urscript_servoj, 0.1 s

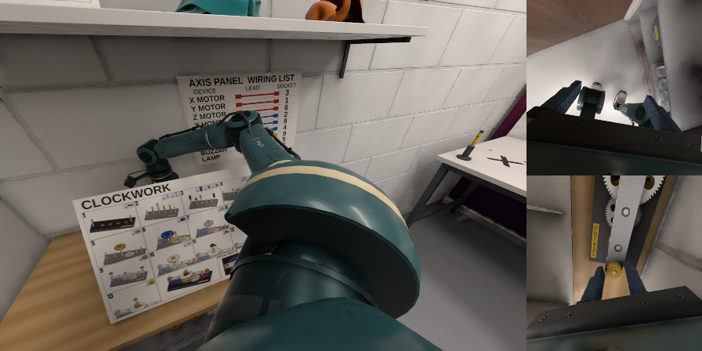R joints 93 59 -110 72 97 -74 -52, 513 -445 857, 0 0 -100, 89 -45 0, 35. L joints 4 27 -48 114 18 -89 60, 292 112 665, 10 -6 -99, 13 -99 7, 110. Torso joints 368. Base. Head -72 34. Camera 56 -84 1314, 25 -79 -57, -95 -31 0
servoj([1.6263, 1.0267, -1.9249, 1.2529, 1.7006, -1.2913, -0.9051]) # right
rq_move(173) # right
servoj([0.0628, 0.4747, -0.8354, 1.9909, 0.3140, -1.5550, 1.0493]) # left
rq_move(0) # left
set_torso([0.368])
set_base([0.000, 0.000, 0.0000])
set_head([-1.2600, 0.6014])

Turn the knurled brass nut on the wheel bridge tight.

servoj([1.6280, 1.0271, -1.9242, 1.2535, 1.7006, -1.2936, -0.9056]) # right
rq_move(254) # right
set_head([-1.2580, 0.6014])
